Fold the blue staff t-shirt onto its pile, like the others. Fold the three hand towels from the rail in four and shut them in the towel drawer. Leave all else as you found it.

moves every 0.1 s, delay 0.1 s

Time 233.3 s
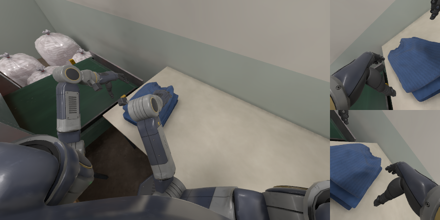C554 R498609333513598517522481596096t515488623i521606624m504606625r487607622l473601604e508615244 L440609363513598517444521420096t515512623i521395624m504394625r487393622l472396602e410615277 E509554

R509500498500498500500 L502499496
R516501498500496499500 L504499493500499500500
R522501497500495498500 L505499491500498499500
R530503496500493498500e511510497 L507499488500497499500
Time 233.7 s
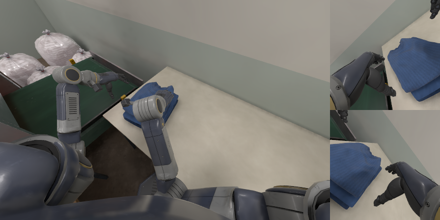C554 R502610332513598517517481597096t515488623i521606624m504606625r487607622l473601604e511618243 L441609361513598517444521420096t515512623i521395624m504394625r487393622l472396602e412616276 E509554

R536505495499491498500 L507499486500496499500
R537506494500490497500 L508500486500496499500
R536508494500490497500 L508500486500496499500
R535509493500490497500 L508499485500496499500
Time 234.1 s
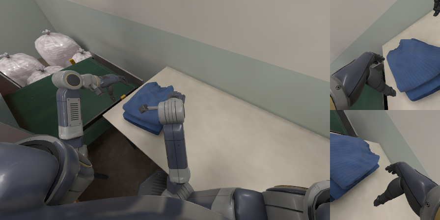C554 R518612331515597519503481598096t515488623i521606624m504606625r487607622l473601604e519624243 L444609356514597518450522416096t515512623i521395624m504394625r487393622l472396602e414620272 E509554

R535509492500490497500 L508499485500496499500
R534510491500490497500 L508499485500496499500
R533511490500491497500 L508499485500496499500
R532512490500491496500 L508500485500497499500
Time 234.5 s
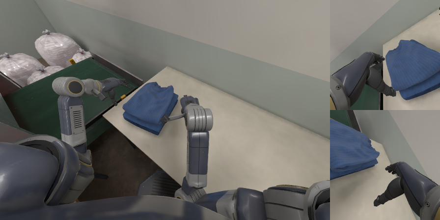C554 R532617328516596521487481597096t515488623i521606624m504606625r487607622l473601604e532630240 L447609350514597519456523414096t515512623i521395624m504394625r487393622l472396602e418623268 E509554

R531514489501490495500 L508500486500497499500
R531516489501489494500 L508499486500496499500
R531517489501490494500 L508499485500496499500
R530519488501490495500 L508499485499496499500
